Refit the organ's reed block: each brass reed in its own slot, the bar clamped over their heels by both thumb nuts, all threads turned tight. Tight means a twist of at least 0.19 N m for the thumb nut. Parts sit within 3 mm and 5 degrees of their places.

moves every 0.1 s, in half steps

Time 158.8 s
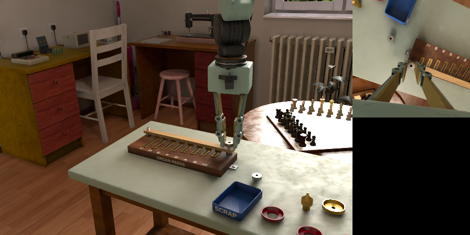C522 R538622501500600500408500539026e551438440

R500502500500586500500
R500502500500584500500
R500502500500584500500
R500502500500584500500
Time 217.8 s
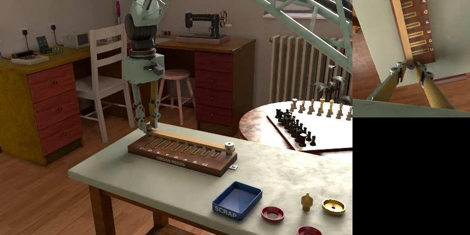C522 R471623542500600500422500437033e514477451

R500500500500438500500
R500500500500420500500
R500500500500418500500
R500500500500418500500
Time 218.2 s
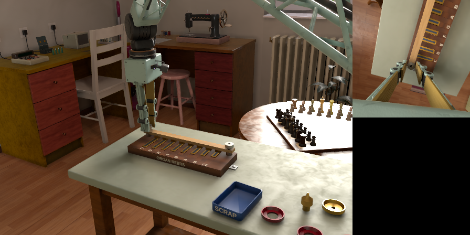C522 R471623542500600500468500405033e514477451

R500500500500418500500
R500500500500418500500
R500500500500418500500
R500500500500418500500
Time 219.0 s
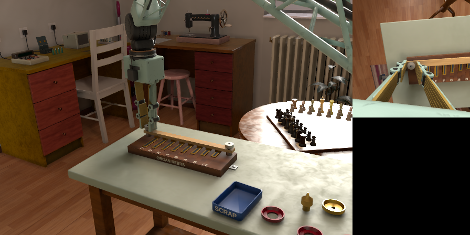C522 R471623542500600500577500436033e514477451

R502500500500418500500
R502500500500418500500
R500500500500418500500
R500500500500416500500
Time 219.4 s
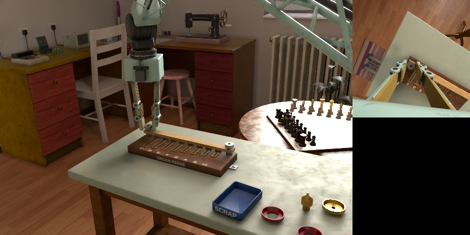C522 R471623542500600500599500484033e514477451

R500500500500418500500
R500500500500418500500
R500500500500418500500
R500500500500418500500
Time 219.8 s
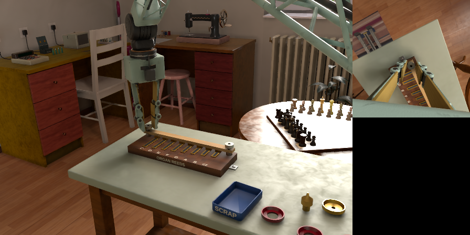C522 R471623542500600500590500543033e514477451

R500500500500418500500
R500500500500418500500
R500500500500418500500
R500500500500418500500
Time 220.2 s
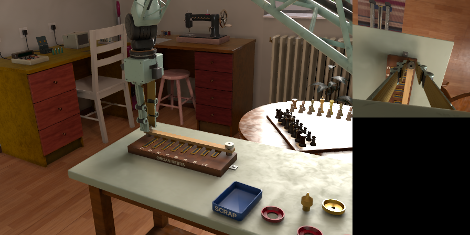C522 R471623542500600500544500590033e514478451

R500500500500416500500
R500500500500416500500
R500500500500418500500
R500500500500418500500
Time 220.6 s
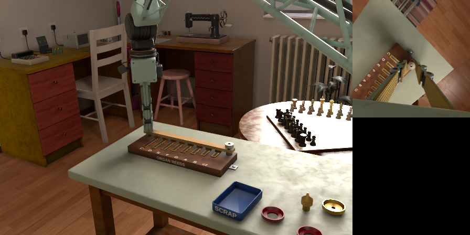C522 R471623542500600500484500599033e514478451

R500500500500418500500
R500500500500418500500
R500500500500418500500
R500500500500418500500
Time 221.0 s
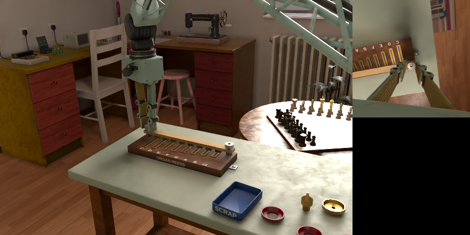C522 R471623542500600500437501577033e514478451

R500500500500418500500
R500500500500418502500
R500500500500418502500
R500500500500436500483
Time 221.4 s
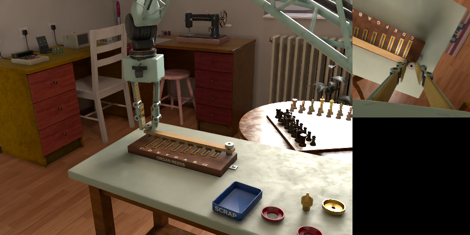C522 R472623542500600500402500521033e514478451

R498500500500468500500
hold
hold
hold
hold
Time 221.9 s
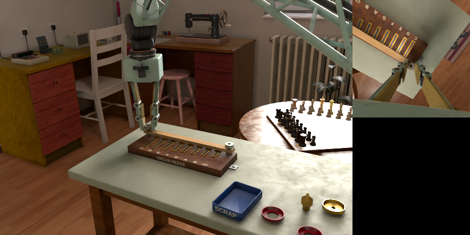C522 R471623542500600500401500514025e514478451

R500500500500518500500
R500500500500550500500
R500500500500574500500
R500500500500582500500
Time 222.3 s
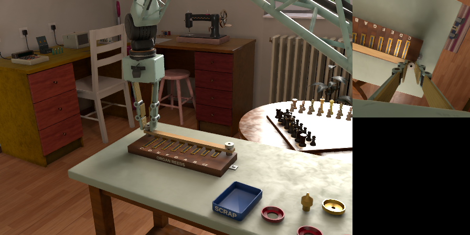C522 R471623542500600500410500543025e514478451

R500500500500582500500
R502500500500582500500
R502500500500582500500
R500500500500582498500
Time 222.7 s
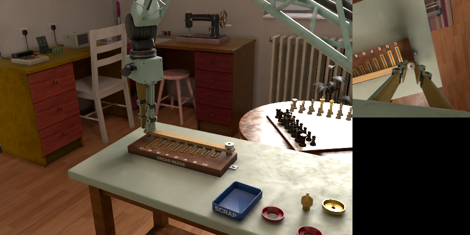C522 R471623542500600500450500587025e514477451

R500500500500582498500
R500500500500582500500
R502500500500584500500
R502500500500584500500
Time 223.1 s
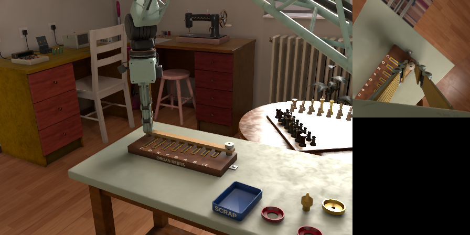C522 R471623542500600500501500600025e514478451

R502500500500582500500
R500500500500582500500
R500500500500582500500
R502500500500582500500
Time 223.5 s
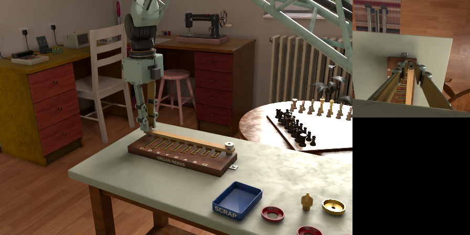C522 R471623543500600500564500577025e514478451

R502500500500582500500
R502500500500582500500
R500500500500582500500
R500500500500582500500
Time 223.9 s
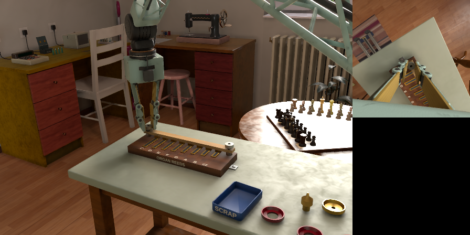C522 R471623543500600500596500527025e514478451

R500500500500582500500
R500500500500582500500
R500500500500582500500
R500500500500582500500
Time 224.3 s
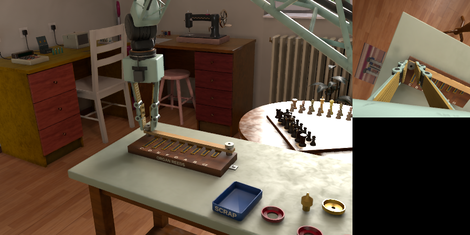C522 R471623543500600500597500475025e514478451

R500500500500582500500
R500500500500582500500
R500500500500584500500
R500500500500584500500
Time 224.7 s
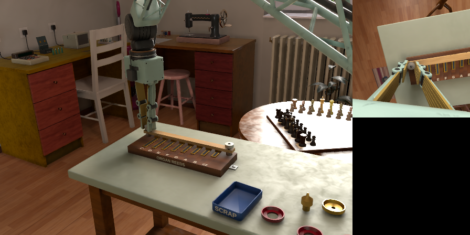C522 R471623543500600500559500420025e514478451

R500500500500582500500
R500500500500582500500
R500500500500582500500
R500500500500582500500
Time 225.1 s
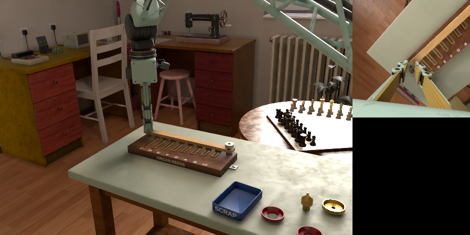C522 R471623542500600500503500400025e514478451

R500500500500582500500
R500500500500582500500
R500500500500582500500
R500500500500582500500
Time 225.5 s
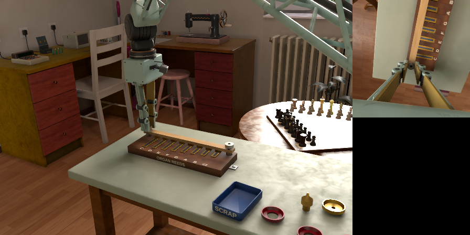C522 R471623542500600500446500416025e514478451

R500500500500576500500
R500500500500546500500
R500500500500516500500
hold
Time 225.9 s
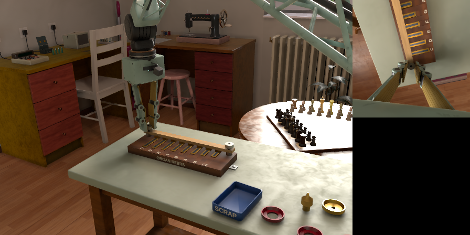C522 R471623542500600500420500440025e514478451

hold
R500498500500500500510
R500498500500500500508
hold
hold
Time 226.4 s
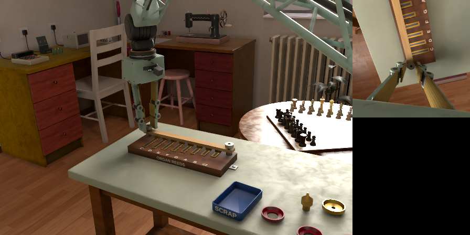C522 R471623542500600500420500440033e514478451

hold
R500502500
R500502500500492500500
R500500500500462500500
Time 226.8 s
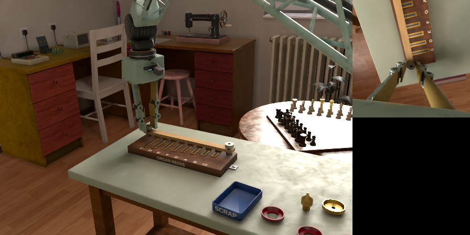C522 R471623542500600500423500436034e514478451

R500500500500434500500
R500500500500420500500
R500500500500418500500
R500500500500418500500
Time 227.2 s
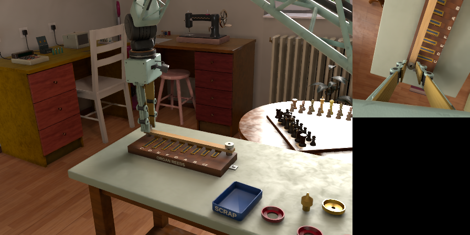C522 R471623542500600500471500404033e514477451

R500500500500418500500
R500500500500418500500
R500500500500418500500
R500500500500418500500
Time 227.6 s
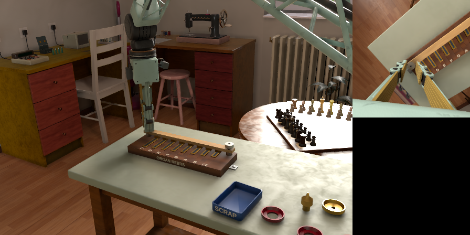C522 R471623542500600500530500405033e514477451

R500500500498418500500
R500500500498418500500
R500500500500418500500
R500500500500418500500
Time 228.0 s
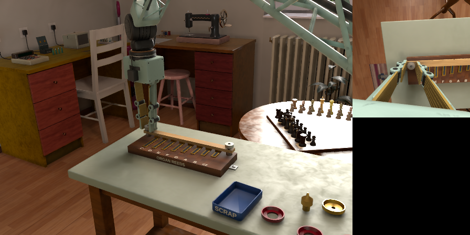C522 R471623542500600500579500439033e514478451

R500500500500418500500
R500500500500418500500
R500500500500418500500
R500498500500416500500
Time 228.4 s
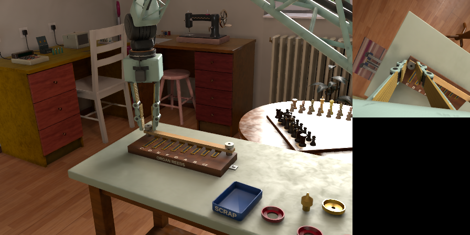C522 R471623542500600500600500494033e514478451

R500502500500418500500
R500500500500418500500
R500500500500418500500
R500500500500418500500
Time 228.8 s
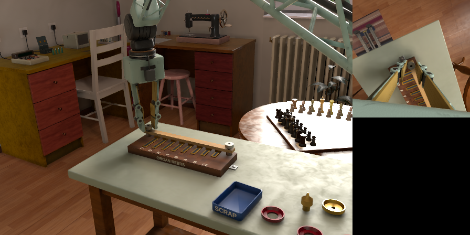C522 R471623542500600500585500552033e514478451

R500500500500418500500
R500500500500418500500
R500500500500418500500
R500500500500418500500
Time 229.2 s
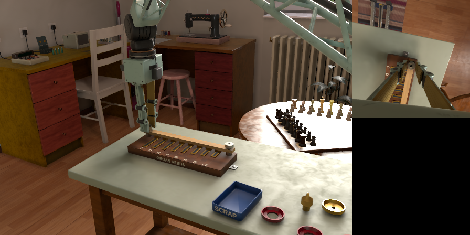C522 R471623542500600500541500591033e514478451

R500500500500418500500
R500500500500418500500
R500500500500418500500
R500500500500418500500
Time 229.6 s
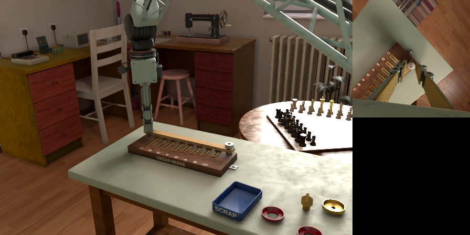C522 R471623542500600500482500598033e514478451

R500500500500418500500
R500500500500418500500
R500500500500418500500
R500500500500418500500
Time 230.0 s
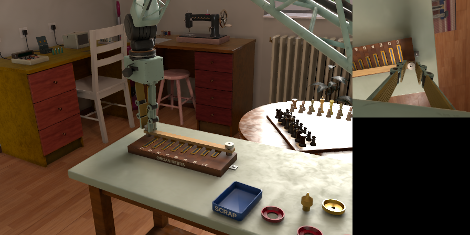C522 R471623542500600500429500571033e514477451

R500500500500418500500
R500500500500416500500
R500500500500418500483
R500500500500442500500
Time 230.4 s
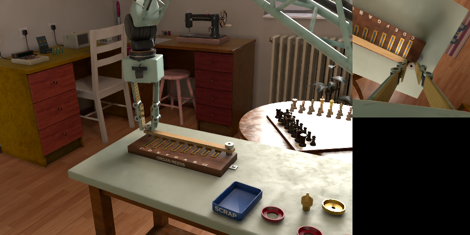C522 R471623542500600500402500519026e514477451

R500500500500474500500
hold
R500500500500502500500
R500500500500526500500
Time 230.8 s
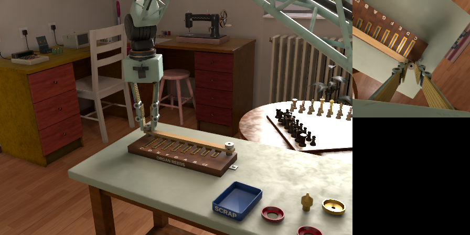C522 R471623542500600500401500514025e514477451

R500500500500558500500
R502500500500578500500
R502500500500582500500
R500500500500582500500
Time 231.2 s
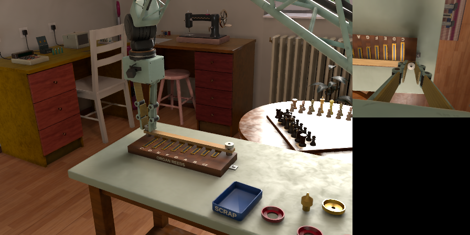C522 R471623542500600500424500565025e514478451

R500500500500582500500
R500500500500582500500
R502500500500582500500
R502500500500582500500
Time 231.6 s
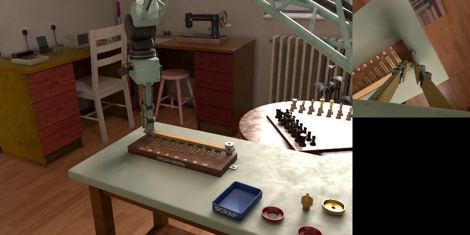C522 R471623542500600500474500597025e514478451

R502500500500582500500
R502500500500582500500
R502500500500582500500
R502500500500582500500
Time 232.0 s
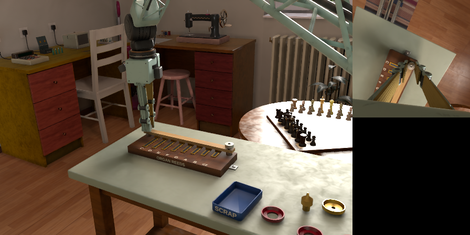C522 R471623542500600500526500596025e514478451

R502500500500582500500
R502500500500584500500
R502500500500584500500
R502500500500582500500
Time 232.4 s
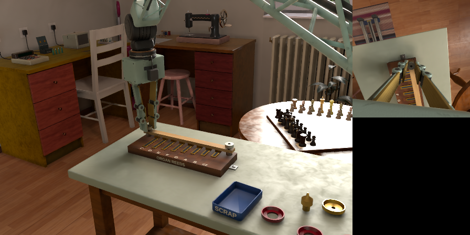C522 R471623543500600500581500558025e514478451

R502500500500582500500
R502500500500582500500
R502500500500582500500
R500500500500582500500
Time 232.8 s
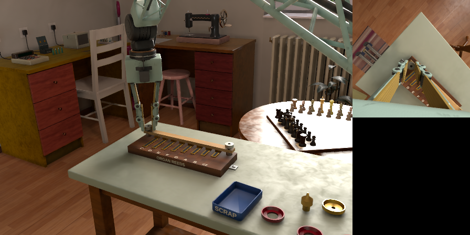C522 R471623543500600500600500502025e514478451

R500500500500582500500
R500500500500582500500
R502500500500582500500
R500500500500582500500
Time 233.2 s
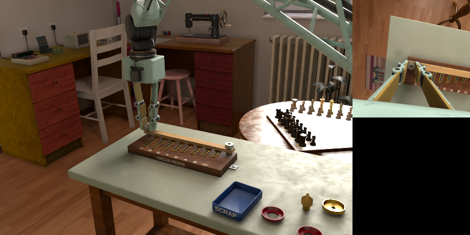C522 R471623543500600500584500445025e514478451

R500500500500582500500
R500500500500584500500
R500500500500584500500
R500500500500582500500
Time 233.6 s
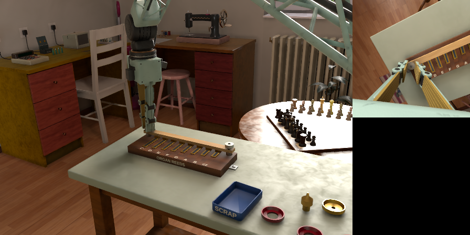C522 R471623542500600500537500407025e514478451

R500500500500582500500
R500500500500582500500
R500500500500582500500
R500500500500582500500
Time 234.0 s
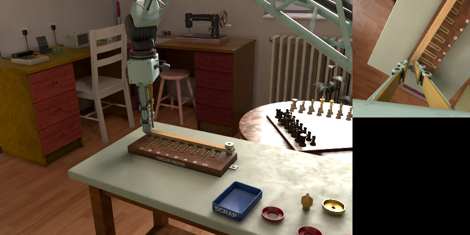C522 R471624542500600500478500402025e514478451

R500500500500582500500
R500500500500582500500
R500500500500582500500
R500500500500570500500
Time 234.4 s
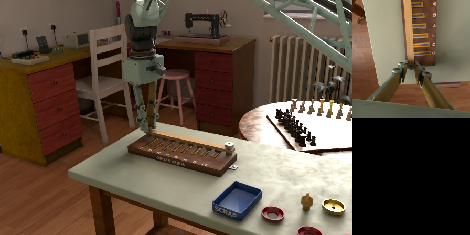C522 R471624542500600500432500427025e514478451

R500500500500540500500
hold
hold
R500500500500500500510
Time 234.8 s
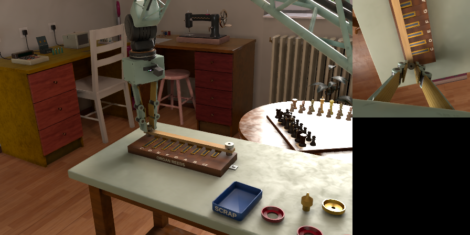C522 R471624542500600500420500440025e514478451

R500500500500500500508
hold
hold
R500498500500498500500
R500500500498472500500
